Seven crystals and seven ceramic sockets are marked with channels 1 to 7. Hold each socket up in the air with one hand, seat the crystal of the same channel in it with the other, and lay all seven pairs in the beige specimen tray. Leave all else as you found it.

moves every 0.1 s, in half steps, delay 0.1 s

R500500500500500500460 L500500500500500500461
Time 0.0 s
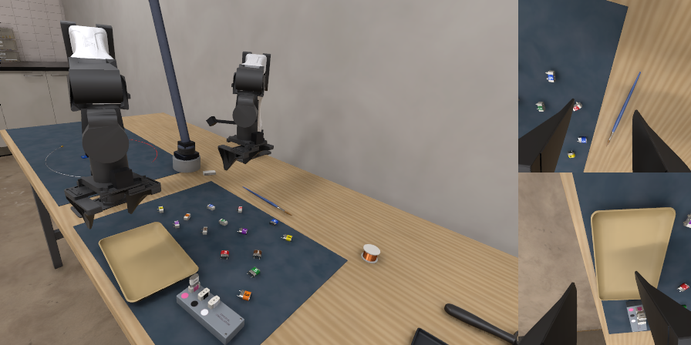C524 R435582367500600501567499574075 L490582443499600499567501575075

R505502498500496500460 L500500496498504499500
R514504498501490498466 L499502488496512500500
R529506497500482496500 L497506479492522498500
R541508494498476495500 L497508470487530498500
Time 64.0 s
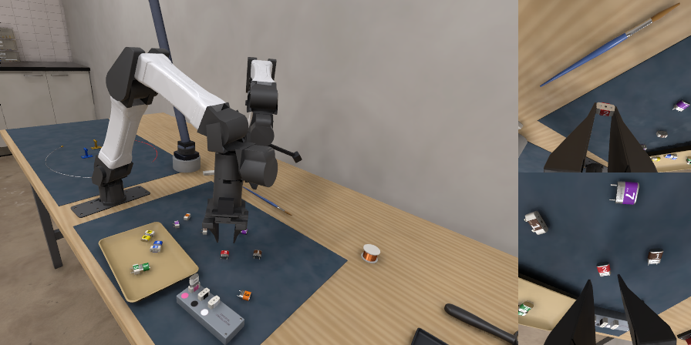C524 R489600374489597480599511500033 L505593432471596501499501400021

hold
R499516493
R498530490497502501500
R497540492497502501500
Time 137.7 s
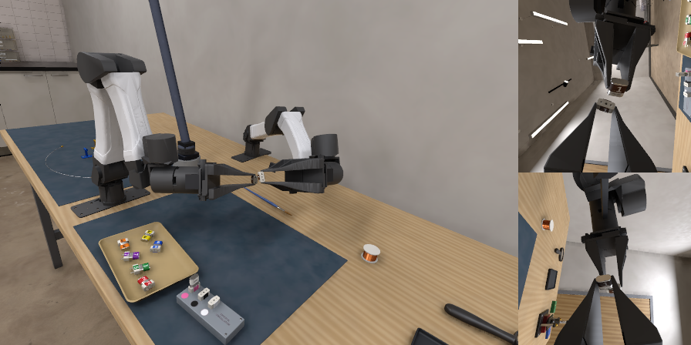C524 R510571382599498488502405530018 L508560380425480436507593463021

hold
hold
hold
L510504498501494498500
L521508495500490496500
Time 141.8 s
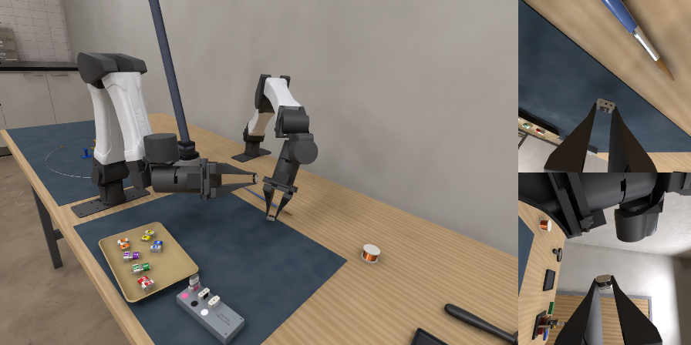C524 R510571381599498488501405530018 L516604407470587461594520472021

hold
L501506498
hold
L503504499499500497500
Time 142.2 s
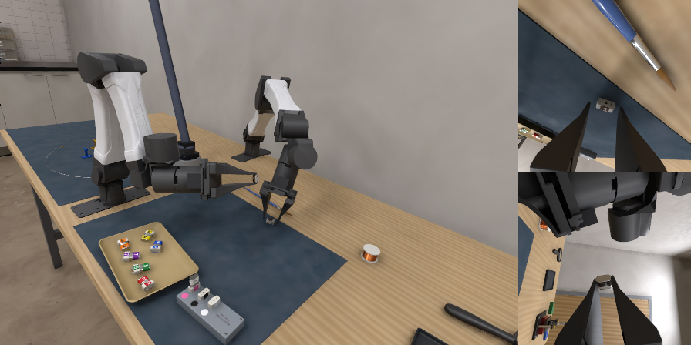C524 R510571381599498488501405530018 L516605408470587462594520473036

L501502498496500489500
L503500499497502480500
L503498499497502476500
L503496499496502478500
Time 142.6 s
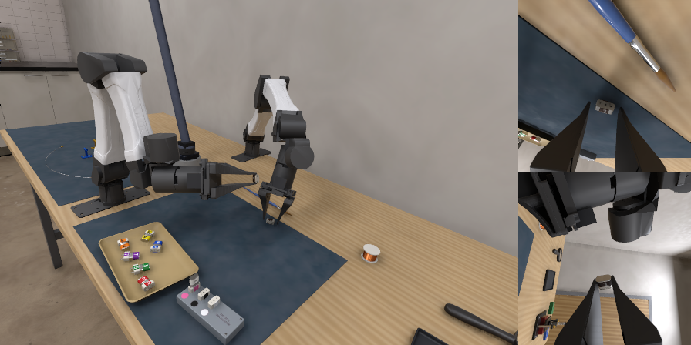C524 R510571381599498488501405530018 L516606408477589461595513472036

L501496498
hold
hold
hold
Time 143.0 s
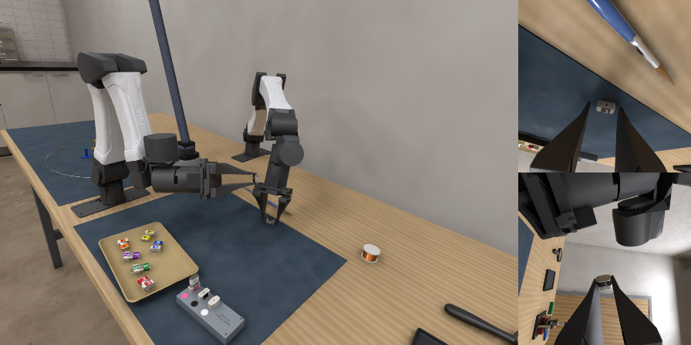C524 R510571381599498488501405530018 L516606408483590460596506471036

L504500497499502497500
L504502497497502496500
L504506497
L503506499499500497500
L501504498
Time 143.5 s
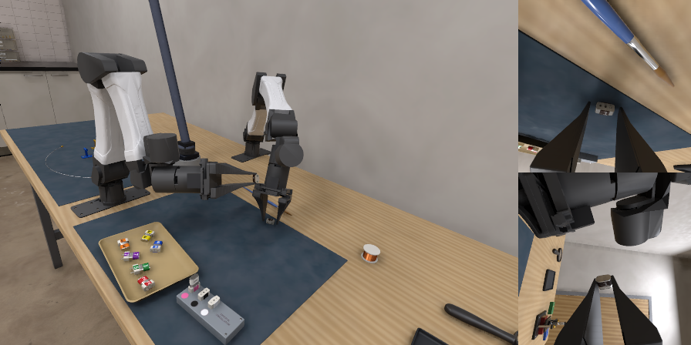C524 R510571381599498488501405530018 L516607408483590460595505471036

L502504496499500497464
hold
hold
hold
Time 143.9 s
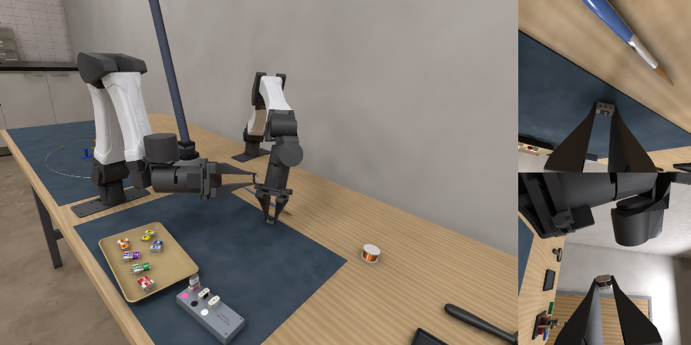C524 R510571381599498488501405530018 L516607407484590459596504471021

L503500499
L501482498499498502500
L501458494498494508500
L499440488495488518500
L500432482492482525500
L499432479494478530500
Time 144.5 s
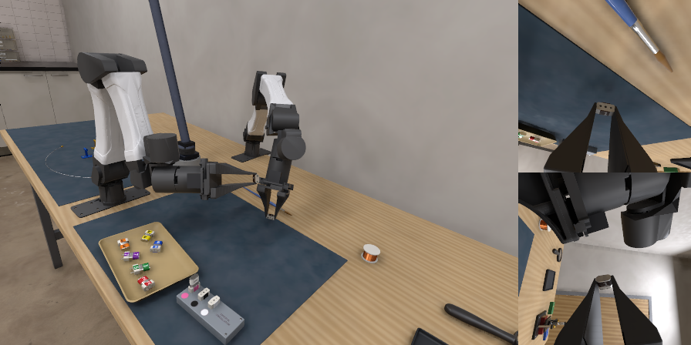C524 R510571381599498488501405530018 L517599406480588456596510475021

L499430479492476534500
L499434479491478536500
L499436484488478537500
L496432485488480537500
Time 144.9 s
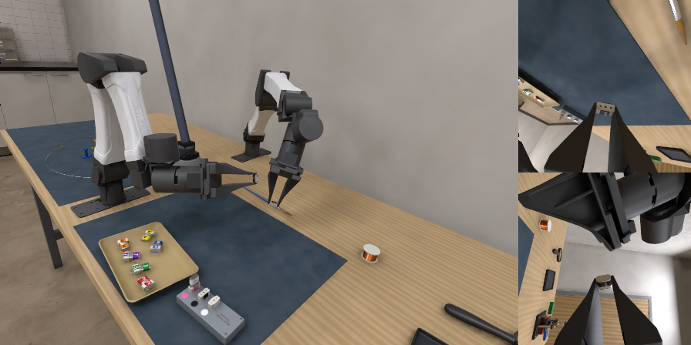C524 R510571381599498488501405530018 L517586402469579448595529488021

L497430487488482537500
L499428488486482538500
L501426489485484539500
L504422493486486540500
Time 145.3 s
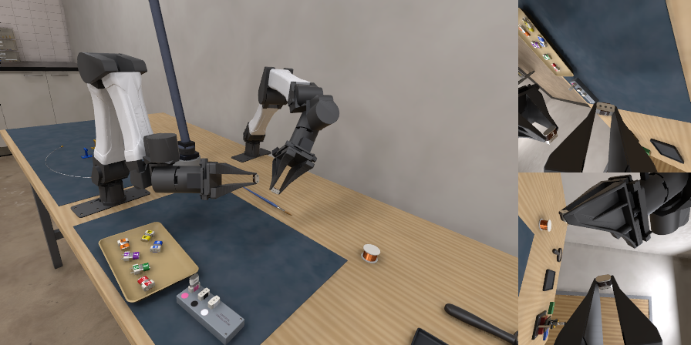C524 R510571381599498488501405530018 L517576400460568439588548496021

R500496504 L505420498489488539500
R504488518506500496500 L506414501490490542500
R510476534513500493500 L507410504490492542500
R518460554521500490500 L505410507492496543500
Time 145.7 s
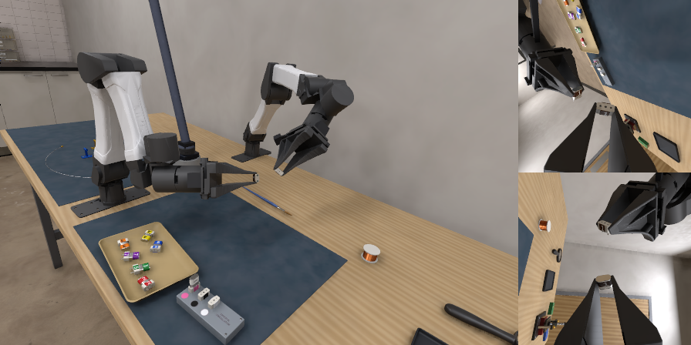C524 R510570383599497488501404529018 L518562399450552431573568499021

R522446567525500486500 L504412513494498542500
R525440580531500482500 L503414521497500541500
R526438587534500481500 L502420528502502541500
R521434587536498482500 L496434529508502538500
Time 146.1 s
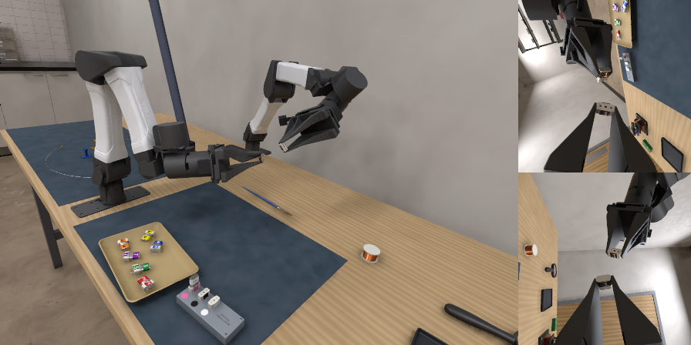C524 R514562394599491488492401514018 L519547401440535428552586499021

R518434576536498482500 L490452529513502531500
R521446551530498484500 L490470524515502523500
R528460525523500489500 L489486517515502519500
R525474504514500494500 L488494510512502513500
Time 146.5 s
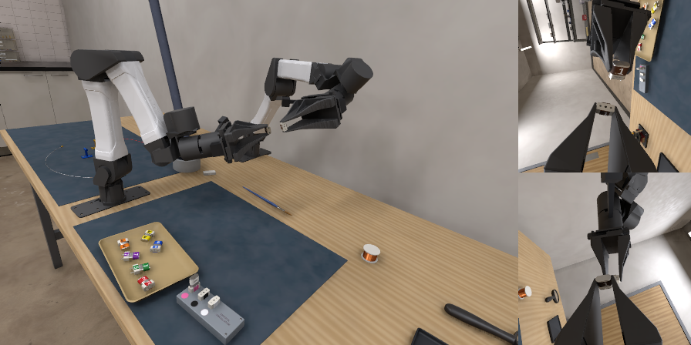C524 R518549409597482487480402490018 L518538406433527431532595506021

R518486496 L492498507
L496500504505500503500
hold
hold
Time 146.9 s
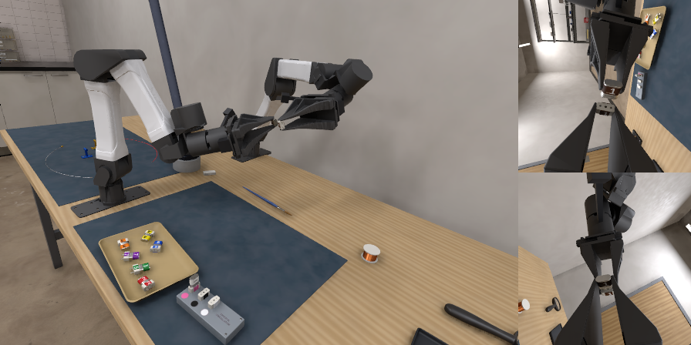C524 R521546409597480487478403486018 L516538407432528432529595510021

R502502496
hold
R506498496502504501500
R511496496502506501500
R511498492500508500500
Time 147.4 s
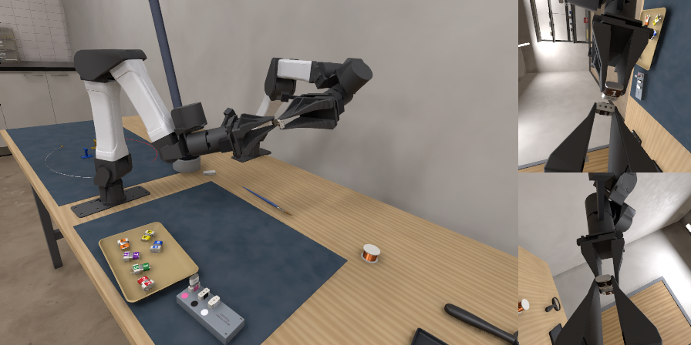C524 R522546409597480485478403486018 L516537407432528433528595510021

R506500492
R504500493
hold
hold
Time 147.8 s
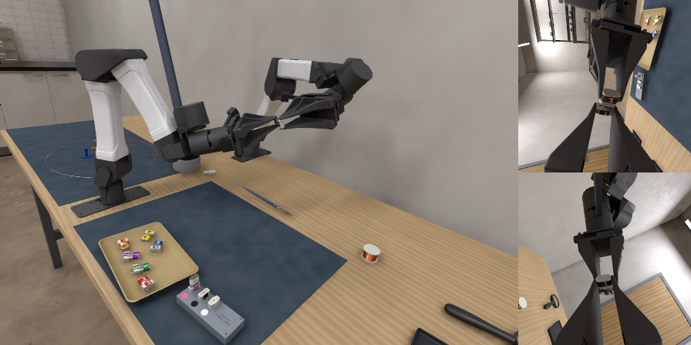C524 R523546408596480483478403487018 L516537407432528433528595510021

hold
R500500500501500503500
R500498500501498503500
R502498492502500501500 L496500503501502503500
R504502488504504502500 L495500506502504505500
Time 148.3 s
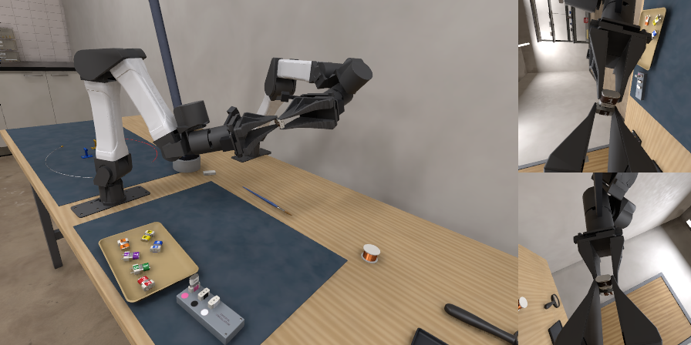C524 R523545408597481483478403487018 L516537407432528433528595510021

R502504487
L492498507
hold
hold
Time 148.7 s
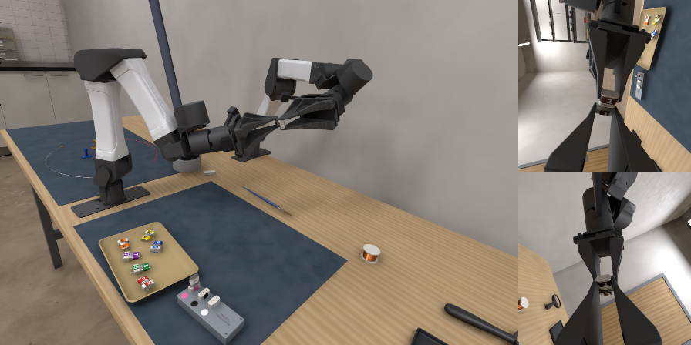C524 R523546407597482483479403486018 L516537407431527433528595510021

R503506477503510504500 L487492513503508508500
R505512464504516504500 L480486521503510513500
R506522447506524510500 L471476530504516518500
R507528432508530511500 L466472537505520521500
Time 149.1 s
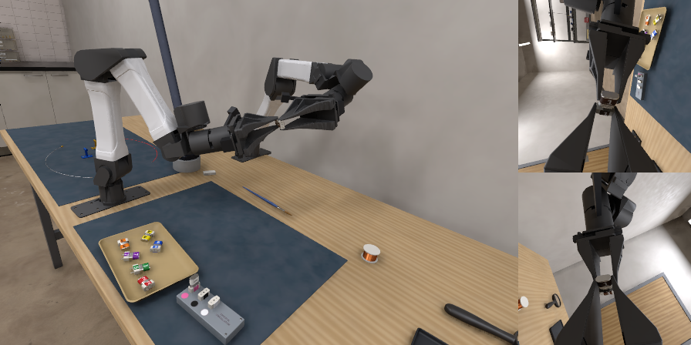C524 R523546406597482482479403486018 L516537407431527433528596510021

R500506424508534502500 L468480537510518521500
R495490417508538497500 L467490539515516523500
R495508412508542506500 L461478545514522530500
R495528403510548516500 L454464555512528533500
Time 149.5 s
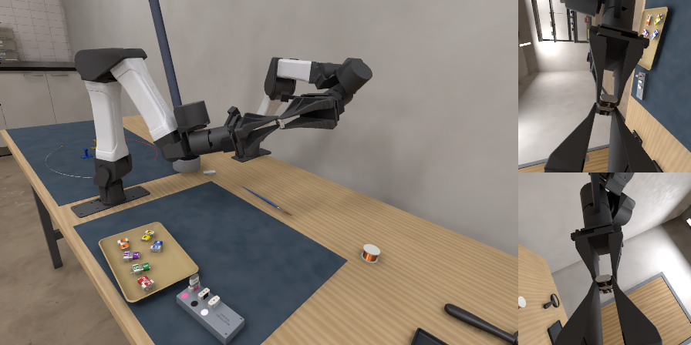C524 R523545404596481481479403486018 L516537408431527433527596510021

R494518401512552506500 L453466557
R495506399513552497500 L458476557513524531500
R495504412511546496500 L464482549513522527500
R495504430509536500500 L468484542511520523500
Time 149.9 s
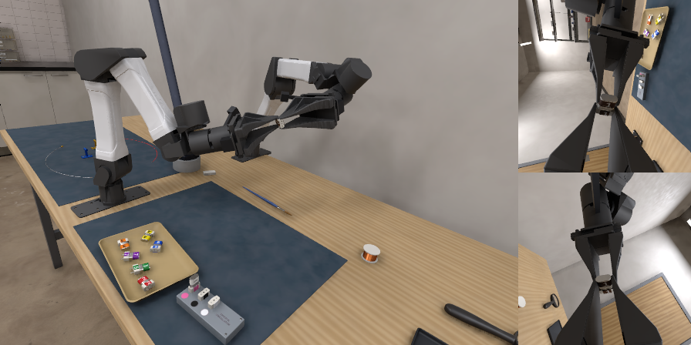C524 R523545404596481482478403486018 L516537408431527433527596510021

R495506444508530502500 L472486533509516518500
R498508459507522504500 L478492525508512515500
R502506474505514503500 L487496518506508510500
R503504490504508502500 L495500511504504506500
R504502506502500501500 L501502503502500501500
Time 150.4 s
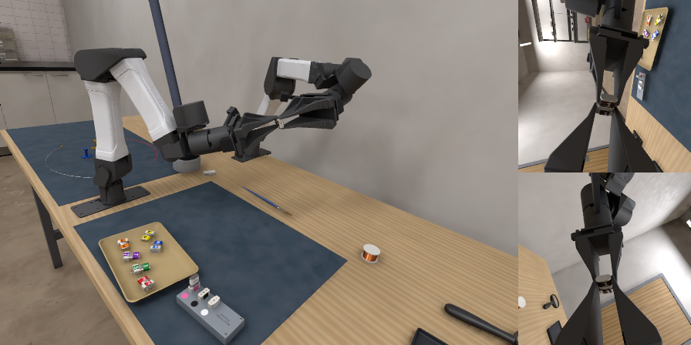C524 R523545405597481483478403486018 L516537407431527432528596510021

R504500518500492500500 L505506494502498496500
R503498517 L505504494500498496500
hold
hold
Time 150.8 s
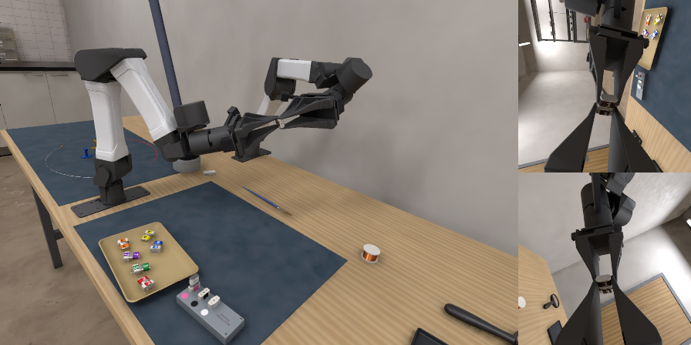C524 R523545407597481484478403486018 L516537407432527432528595510021

R502500505499496502500 L501504498500500500500
R502502501499500502500 L498502504500502500515
R501502498
hold
hold
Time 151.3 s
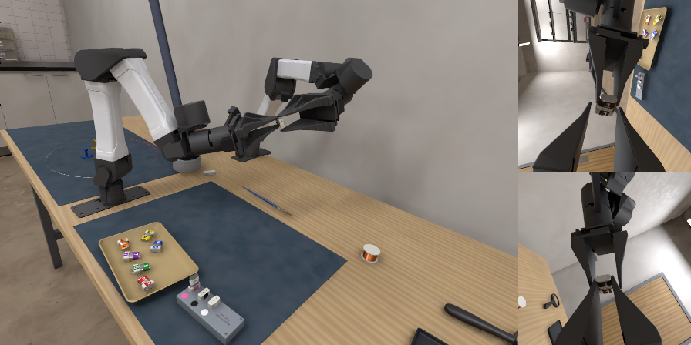C524 R523545406597481484479403486018 L516537407432527432528595510036

R499502502
R490508502500500504500
R478514500498498508500
R466524492495498515500
R459530484494498521500
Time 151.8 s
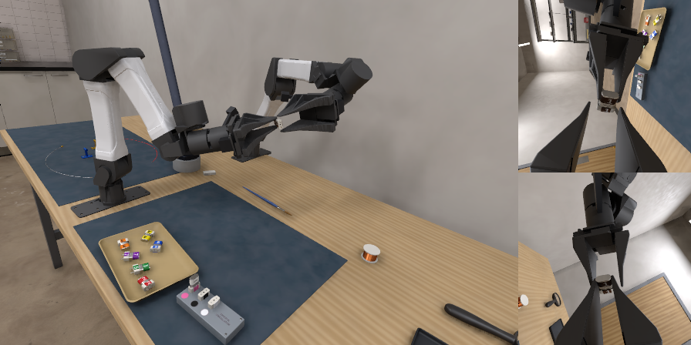C524 R521547406597484484482403487018 L516537407432527432528595510036

R456534476492498529500
R455536470492496534500
R451542468489496539500
R450546466488496541500
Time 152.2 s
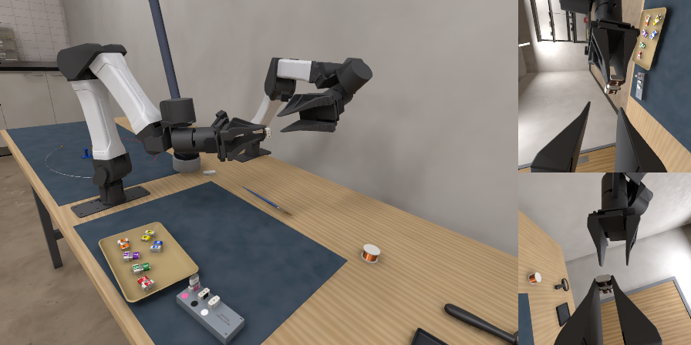C524 R513553401599501486500400492018 L516537407432527432528595510036

R451544464487496543500
R451544464488496541500
R453542465488496541500
R455542468488496541500
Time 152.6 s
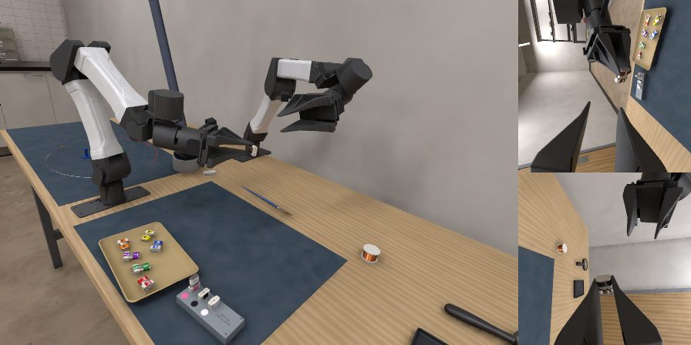C524 R504561394595526486527404501018 L516537407432527432528595510036

R457542469488494541500
R457542469488494541500
R456542467488494541500
R456540462488496541500
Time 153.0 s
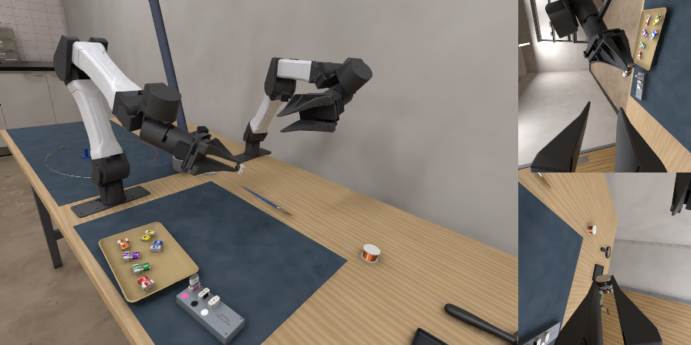C524 R496569388585550485551415509018 L516537407432527432528595510036

R456538462488496541500
R457538460488496541500
R456540462487496543500
R456540462487496543500
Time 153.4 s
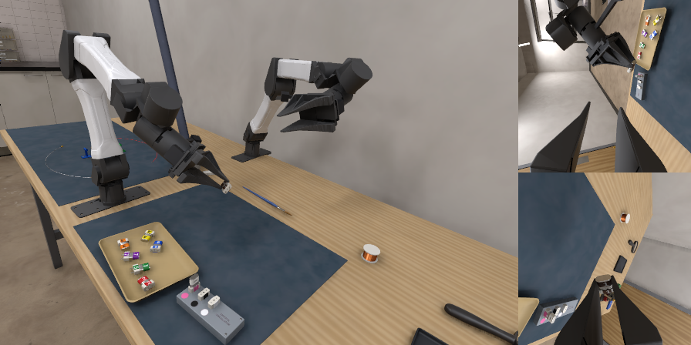C524 R488576381570569483571432516018 L516537407432527432528595510036

R457540460486498542500
R458542459486498540500
R458542459486496540500
R458542459487496543500
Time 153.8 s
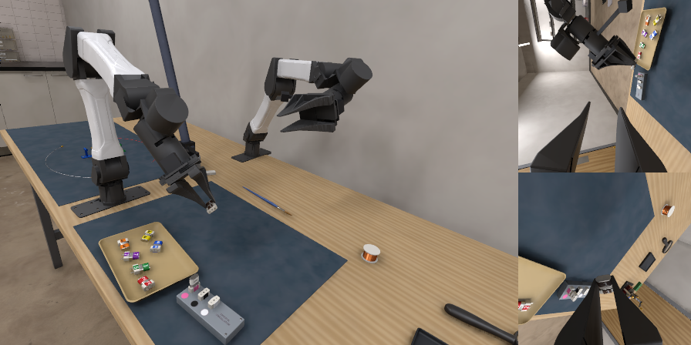C524 R480584374550584477586455522018 L516537407432527432528595510036

R458540459487496543500
R456540458487496543500
R456542458486496540500
R456544458486496540500
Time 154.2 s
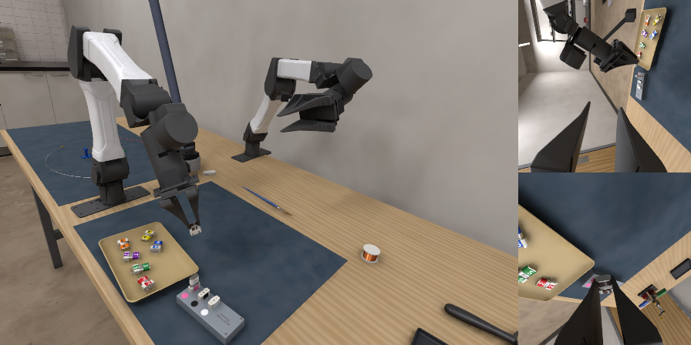C524 R472591366526592471595482527018 L516537407432527432528595510036

R465540462489498535500
R472534470492498529500
R481526479495498520500
R487520487495498513500
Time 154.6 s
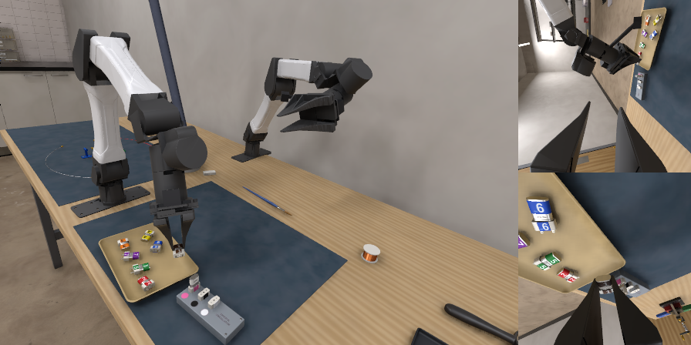C524 R466598360507594465596504529018 L516537407432527432528595510036

R495512493
hold
hold
hold
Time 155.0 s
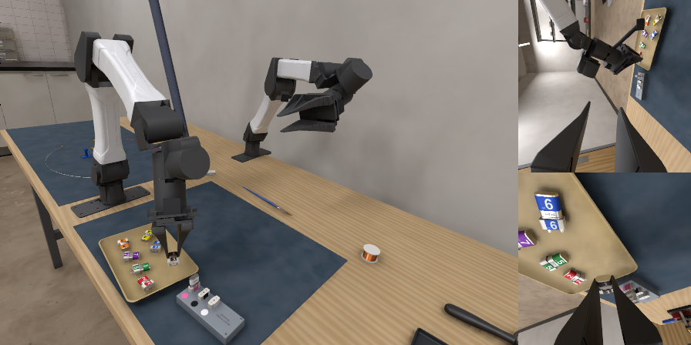C524 R465600359503593464595508529018 L516537407432527432528595510036

R500516496
R500530496497500501500
R499540497
R499540497
R501532498499500502500
